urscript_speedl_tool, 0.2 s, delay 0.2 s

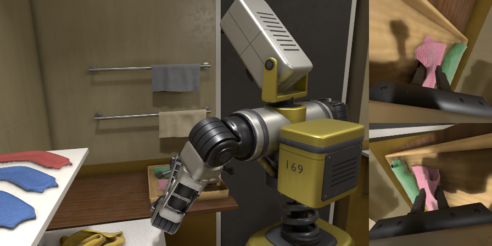R 67 527 1119, -30 69 65, 13 71 -69, 25. L -67 526 1102, -23 70 67, -12 -71 70, 26. Base. Camera 571, -1 23 97, 100 3 0

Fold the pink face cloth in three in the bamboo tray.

speedl(in_tool([-0.012, -0.028, -0.054, 0.03, 0.02, 0.01]), a=5) # right
rq_move(191) # right
speedl(in_tool([0.007, 0.024, -0.063, -0.02, 0.01, 0.00]), a=5) # left
rq_move(187) # left
set_base([0.000, 0.000, 0.00])
